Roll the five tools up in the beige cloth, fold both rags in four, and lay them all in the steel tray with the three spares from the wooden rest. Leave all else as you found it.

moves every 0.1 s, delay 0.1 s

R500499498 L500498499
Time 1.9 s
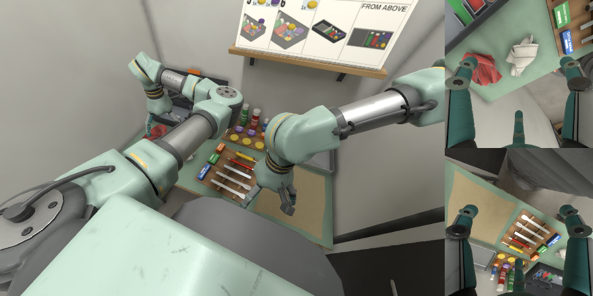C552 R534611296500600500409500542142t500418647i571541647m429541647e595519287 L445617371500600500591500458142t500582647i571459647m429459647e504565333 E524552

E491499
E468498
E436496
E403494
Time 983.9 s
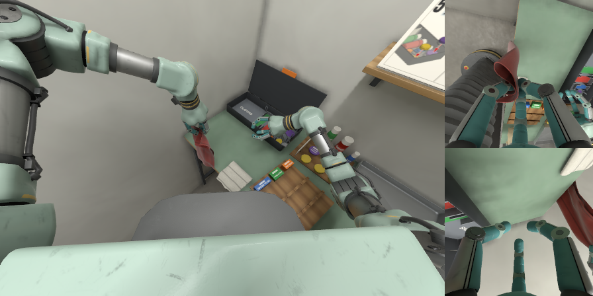C557 R542645369433568529426440471032t500476647i521512646m480512647e599617285 L482619349509599508511491599000t500505647i502492647m491501647e421527316 E497556

L513502510498494501500e522503507
L512502511498494501500
L513503510498494501500
L512503510499494501500
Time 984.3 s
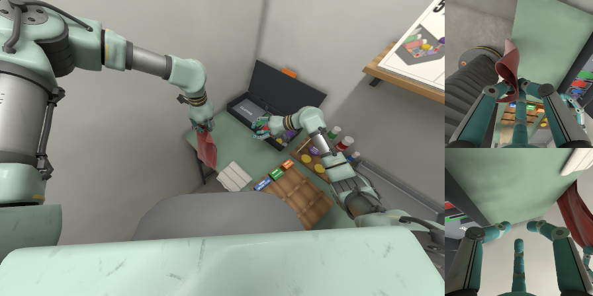C557 R542645369433568529426440471032t500476647i521512646m480512647e599617285 L486620352507600506505494600000t500505647i502492647m491501647e428528318 E497556

L512504509499494501500
L512504509499494501500
L511505509499495501500
L511505509499495500500
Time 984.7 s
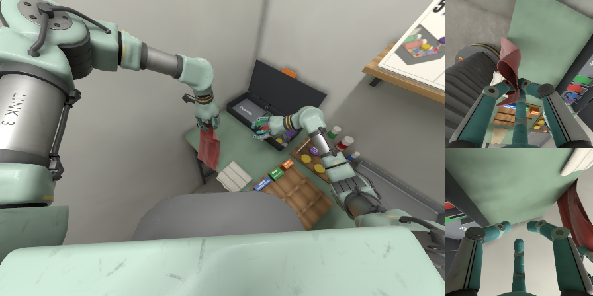C557 R542645369433568529426440471032t500476647i521512646m480512647e599617285 L490622356505600505498495600000t500505647i502491647m491501647e434530320 E497556

L511506508500495500500
L511507508500494500500
L510508507500494500500
L509508507500495499500
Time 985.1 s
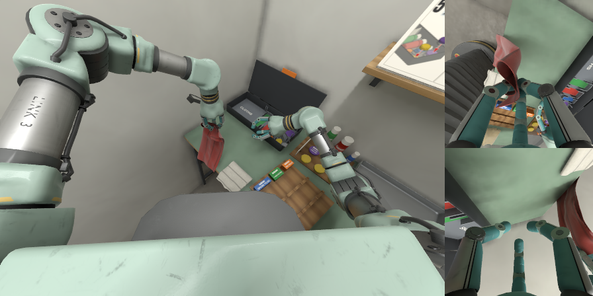C557 R542645369433568529426440471032t500476647i521512647m480512647e599617285 L493624359505600505492496600000t500505647i502491647m491501647e437533321 E497556

L509509507500495499500
L508510507501495499500
L508511507501495498500
L507513507502496497500
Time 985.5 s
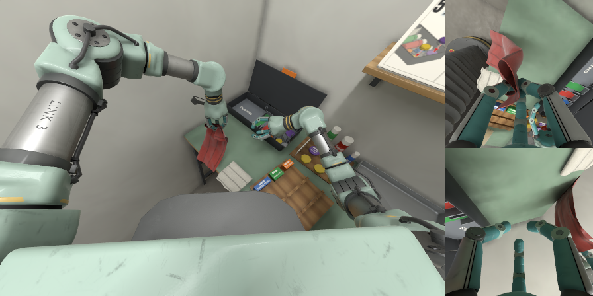C557 R542645369433568529426440471032t500476647i521512646m480512647e599617285 L497628361505600505487496599000t500505647i502491647m491501647e441536322 E497556

L508515506502496497500
L507516505503496497500
L507516504503496497500e509514502
L505516503503496496500
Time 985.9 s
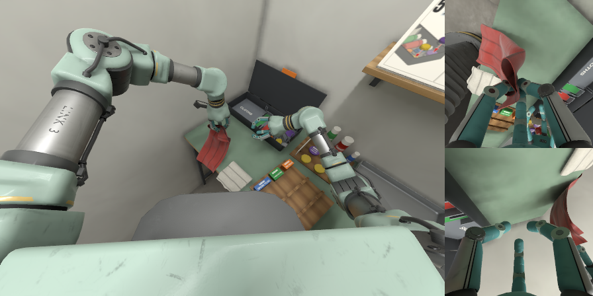C557 R542645369433568529426440471032t500476647i521512647m480512647e599617285 L500634364509599508481494598000t500505647i502491647m491501647e444542323 E497556

L504516503504497495500
L503517502504498494500
L502517502505499494500
L501517501505499494500e491522501
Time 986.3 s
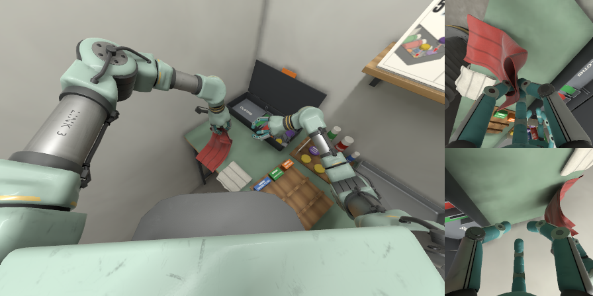C557 R542645369433568529426440471032t500476647i521512646m480512647e599617285 L501640366514598512478491597000t500505647i502491647m491501647e443546323 E497556

L501517500505499494500e489523500
L501514499504499495500e492522500
hold
hold
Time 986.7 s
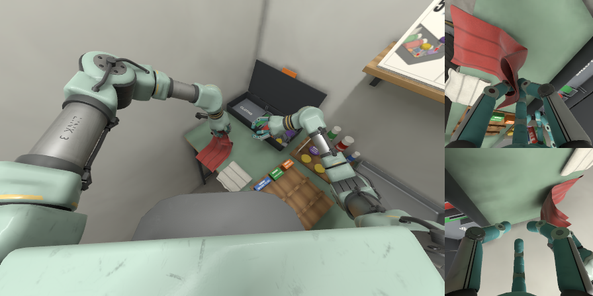C557 R542645369433568529426440471032t500476647i521512646m480512647e599617285 L502644366519597516477488596000t500505647i502491647m491501647e441550323 E497556

hold
hold
hold
hold
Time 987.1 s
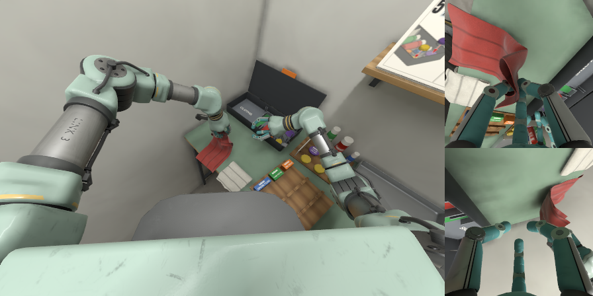C557 R542645369433568529426440471032t500476647i521512646m480512647e599617285 L502645366519597517476488596000t500505647i502491647m491501647e440552323 E497556

hold
hold
L498498498
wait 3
L497502497502500499500
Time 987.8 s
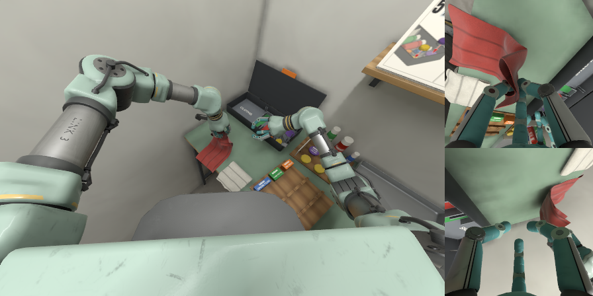C557 R542645369433568529426440471032t500476647i521512646m480512647e599617285 L502645366519597517476488596000t500505647i502491647m491501647e440552323 E497556

L495505495503500497500
L493507493504500496500
L491508492505500495500e480511497
L491507491505500495500e477514496
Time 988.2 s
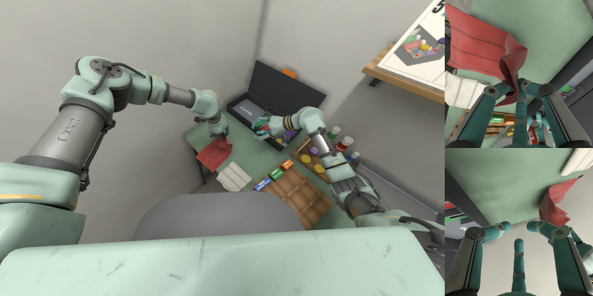C557 R542645369433568529426440471032t500476647i521512646m480512647e599617285 L501647365522595520476485596000t500505647i502491647m491501647e437552322 E497556

L492507491505500494500e478516496
L492506491506500494500e477515495
L491506490506499493500e478514495
L490506489507499493500
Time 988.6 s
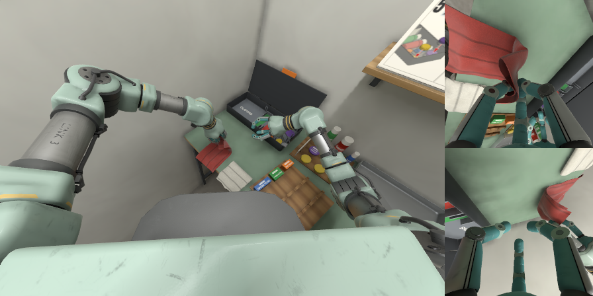C557 R542645369433568529426440471032t500476647i521512646m480512647e599617285 L498650363529592527474480595000t500505647i502491647m491501647e428557321 E497556

L490506488507499493500
L490505488507499493500
L490505488507499492500
L490505488507499492500
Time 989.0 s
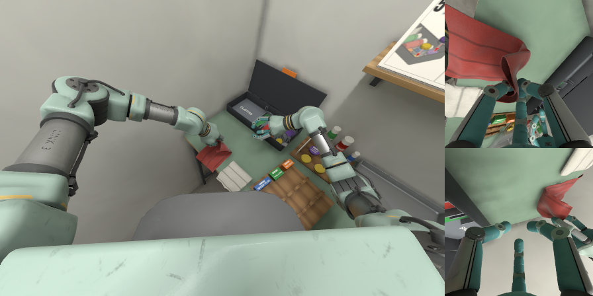C557 R542644369433568529426440471032t500476647i521512646m480512647e599617285 L496651360534588534472476593000t500505647i502491647m491501647e421560319 E497556

L490505488507499492500
L491505488507499493500
L491506488507499493500
L490507488507499493500
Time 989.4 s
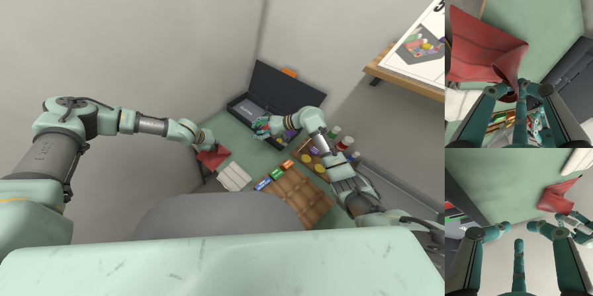C557 R542644369433568529426440471032t500476647i521512646m480512647e600617285 L493653357541582540469471590000t500505647i502491647m491501647e412569314 E497556

L490507489507499493500
L490507489507499492500
L490507489507499492500
L490508489507499493500
